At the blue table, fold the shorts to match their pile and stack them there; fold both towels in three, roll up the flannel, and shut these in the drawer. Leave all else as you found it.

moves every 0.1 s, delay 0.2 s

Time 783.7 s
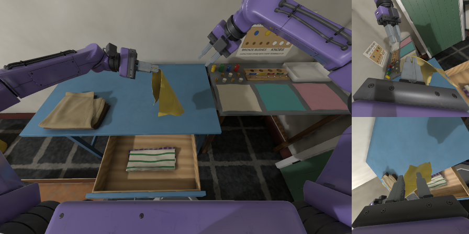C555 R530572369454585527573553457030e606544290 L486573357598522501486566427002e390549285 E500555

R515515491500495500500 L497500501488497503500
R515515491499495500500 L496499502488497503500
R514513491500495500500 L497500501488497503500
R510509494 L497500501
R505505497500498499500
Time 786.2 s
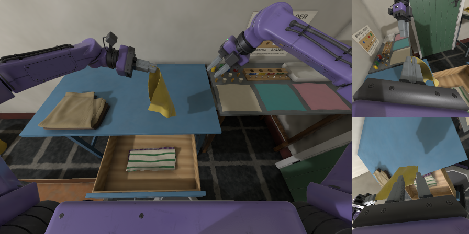C555 R539581364452585522577553465030e614551285 L484573358596528500487545412002e391545285 E500555

hold
hold
hold
hold
hold
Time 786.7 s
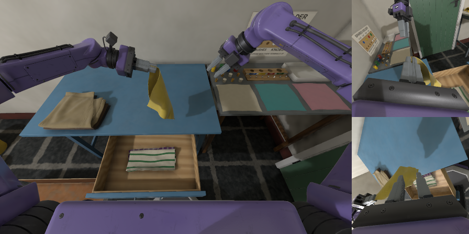C555 R539581364452585522577553465030e614551285 L484573358596528500487545412002e391545285 E500555

hold
hold
hold
hold
hold
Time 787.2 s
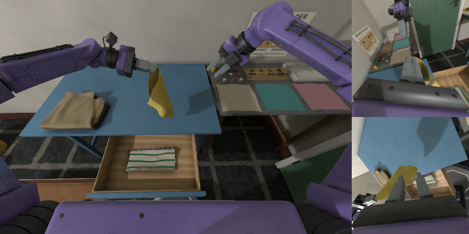C555 R539581364452585522577553465030e614551285 L484573358596528500487545412002e392545285 E500555

hold
hold
hold
hold
hold
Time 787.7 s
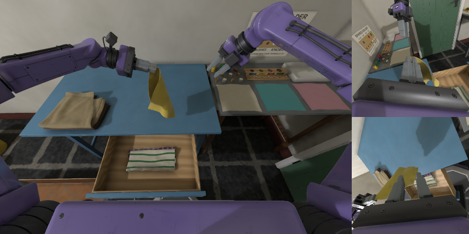C555 R539581364452585522577553465030e614551285 L484573358596528500487545412002e392545285 E500555

hold
hold
hold
hold
hold
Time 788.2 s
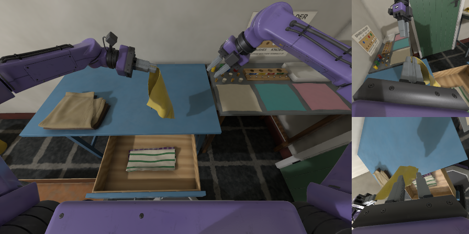C555 R539581364452585522577553465030e614551285 L484573358596528500487545412002e392545285 E500555

hold
hold
hold
hold
hold
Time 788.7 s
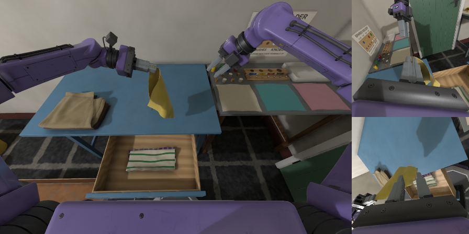C555 R539581364452585522577553465030e614551285 L484573358596528500487545412002e392545285 E500555

hold
hold
hold
hold
hold
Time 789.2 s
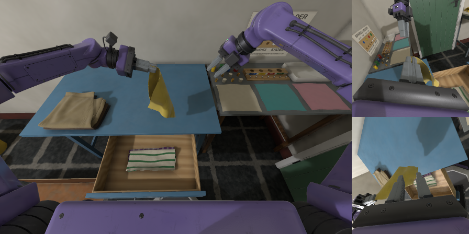C555 R539581364452585522577553465030e614551285 L484573358596528500487545412002e392545285 E500555

hold
hold
hold
hold
hold
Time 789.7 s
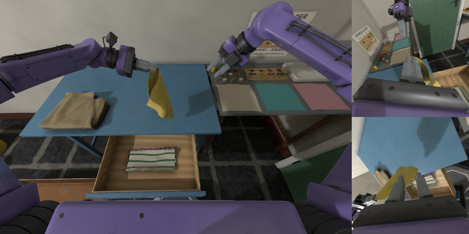C555 R539581364452585522577553465030e614551285 L484573358596528500487545412002e392545285 E500555

hold
hold
hold
hold
hold
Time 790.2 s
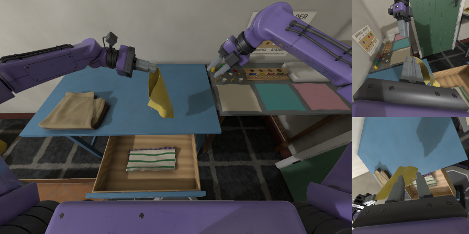C555 R539581364452585522577553465030e614551285 L484573358596528500487545412002e392545285 E500555

hold
hold
hold
L499497503497496503500e500498499
L499495507494493505500
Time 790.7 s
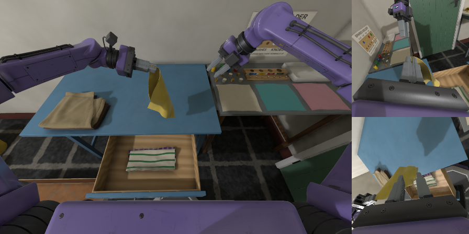C555 R539581364452585522577553465030e614551285 L484573358596528500487545412002e392545285 E500555

L498493509492490507500
L498493510491489508500
L498492510492489508500
L498492510492489509500
L498493510492490508500
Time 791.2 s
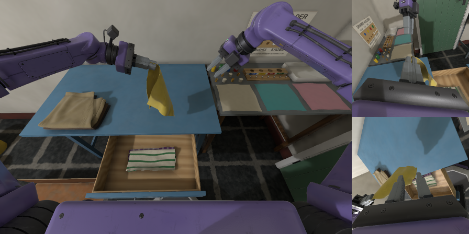C555 R539580364452585522577553465030e614551285 L484571361594535507493537408002e392542284 E500555

L498493510491489508500
L498493510491489508500
L497492509492489509500
L497492509492490509500
L498493509492489508500
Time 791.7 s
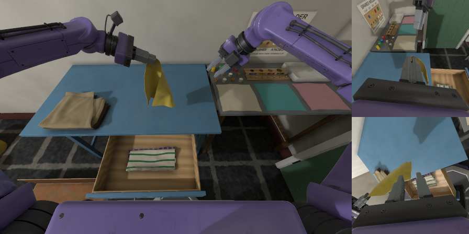C555 R539580364452585522577553465030e614551285 L483568365587547516504525403002e397533282 E500555

L499494508492489508500
L500496506492488508500
L500495505492488507500
L500496504493488507500
L500496504493488507500
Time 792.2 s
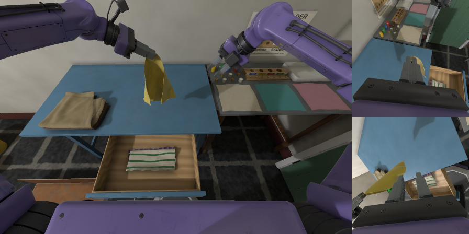C555 R539580364452585522577553465030e614551285 L482565369577560523517515403002e405524280 E500555

L500496504493488508500
L500495505492488508500
L500496505492488508500
L500495504493488507500
L500496504493488507500
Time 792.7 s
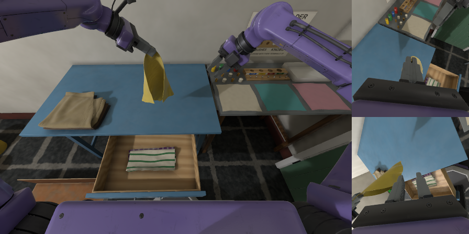C555 R539580364452585522577553465030e614551285 L482564371565570528533507406002e414517278 E500555

L500495503493488507500
L500496503493488507500
L500496503493488508500
L500496503493489507500
L500497502495492505500
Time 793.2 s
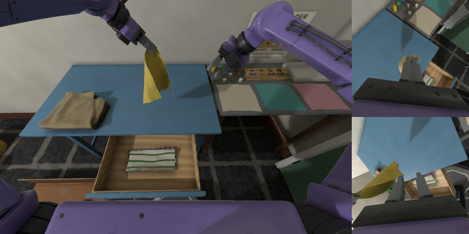C555 R539580364452585522577553465030e614551285 L482562373552580531549502413002e425513277 E500555

hold
hold
hold
hold
hold
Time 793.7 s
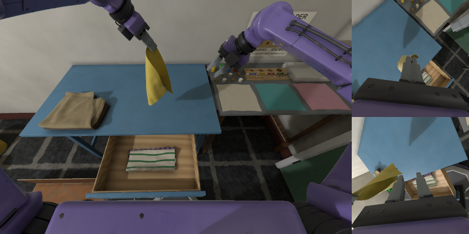C555 R539580364452585522577553465030e614551285 L482561373544585530558500418002e431511277 E500555

hold
hold
hold
hold
hold
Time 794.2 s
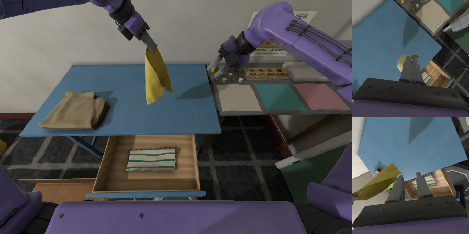C555 R539580364452585522577553465030e614551285 L482561373544585530557500418002e431511277 E500555

hold
hold
hold
hold
hold
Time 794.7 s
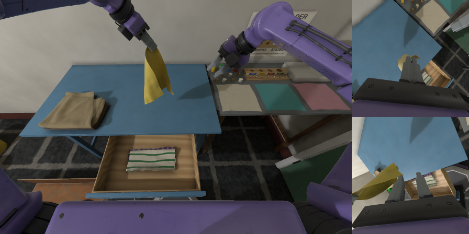C555 R539580364452585522577553465030e614551285 L482561373544585530557500418002e431511277 E500555

hold
hold
hold
hold
hold
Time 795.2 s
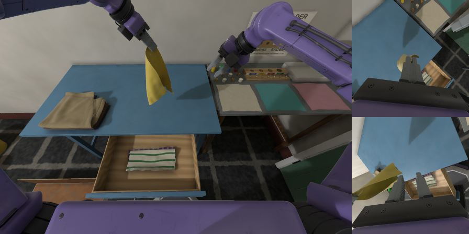C555 R539580364452585522577553465030e614551285 L482561373544585530557500418002e431511277 E500555

hold
hold
hold
hold
hold
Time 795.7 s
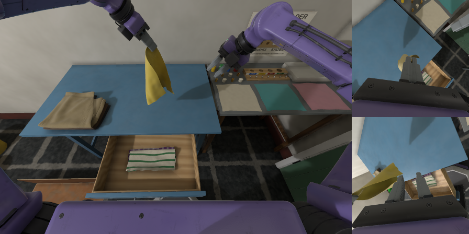C555 R539580364452585522577553465030e614551285 L482561373544585530557500418002e431511277 E500555

hold
hold
hold
hold
hold
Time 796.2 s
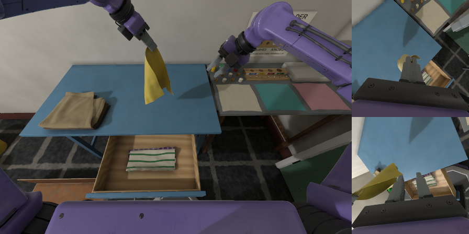C555 R539580364452585522577553465030e614551285 L482561373544585530557500418002e431511277 E500555

hold
hold
hold
hold
hold
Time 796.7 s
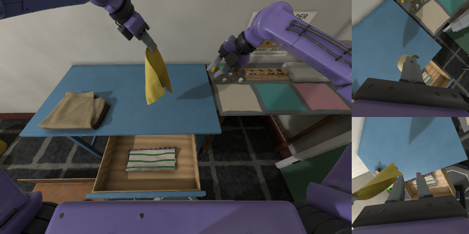C555 R539580364452585522577553465030e614551285 L482561373544585530557500418002e431511277 E500555

hold
hold
L500499500
R500496500e500497500 L500496500e499497501
R500489500e500490500 L500489500e499490501
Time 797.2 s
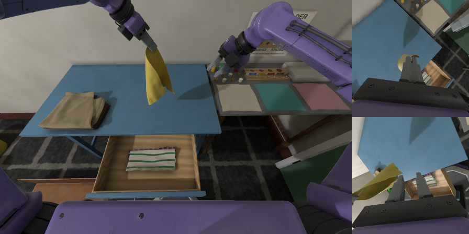C555 R539580364452585522577553465030e614551285 L482561373544585530557500418002e431511277 E500555

R500479500e500482500 L500479500e499481501
R500471500e500474500 L500471500e500475500
R500468499e499471500 L500468499e501473500
R500470499e500472500 L500470499e501474500
R500473499e500474500 L500473500e501474500
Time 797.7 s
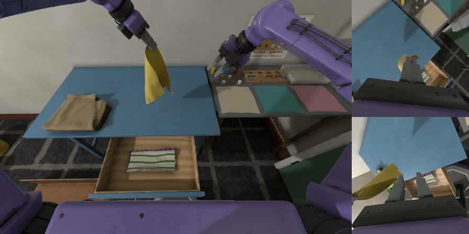C555 R539579364452585522577553465030e614552285 L482560374544585530557500418002e431513277 E500555

R500475500e500475500 L500474500e500474500
R500475501e500474500 L500474500e500474500
R500475500e500474500 L500474500e500474500
R500477500e501475500 L499478500e500474501
R500484499e502481500 L499485500e499479501
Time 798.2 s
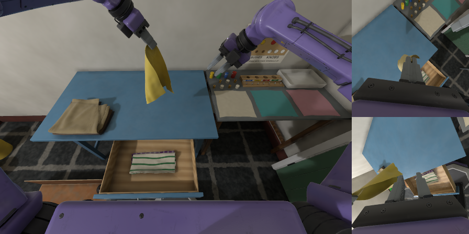C555 R539579364452585522577553465030e614551285 L482559373544585530557500418002e431512277 E500555

R500493500
L500499500
hold
hold
hold
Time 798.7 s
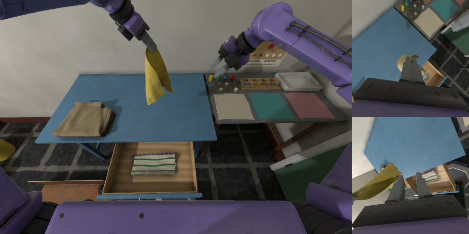C555 R539581364452585522577553465030e614551285 L482561374544585530557500418002e431511277 E500555

hold
hold
hold
hold
hold
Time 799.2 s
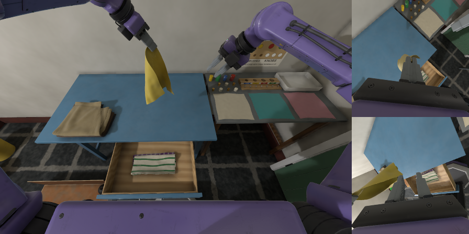C555 R539580364452585522577553465030e614551285 L482561374544585530557500418002e431511277 E500555

hold
hold
hold
hold
hold
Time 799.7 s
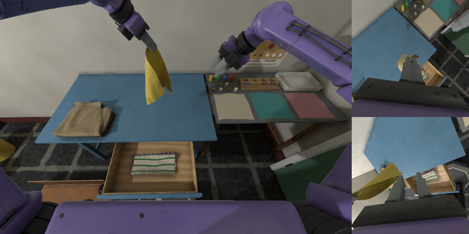C555 R539580364452585522577553465030e614551285 L482561374544585530557500418002e431511277 E500555

hold
hold
hold
hold
hold
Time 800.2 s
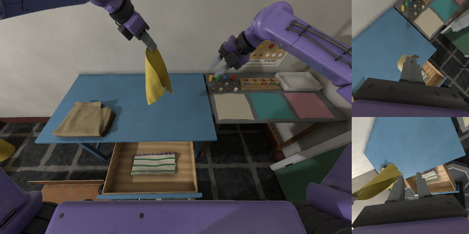C555 R539580364452585522577553465030e614551285 L482561374544585530557500418002e431511277 E500555

hold
hold
hold
hold
hold
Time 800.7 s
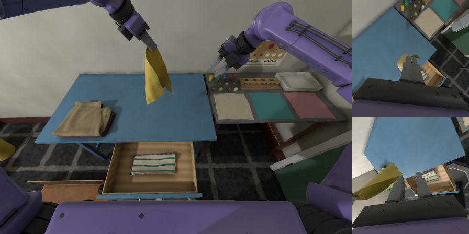C555 R539580364452585522577553465030e614551285 L482561374544585530557500418002e431511277 E500555

hold
hold
hold
R500500499499500501500
R498503499495503505500 L500498500
R497506498490505510500 L501497500
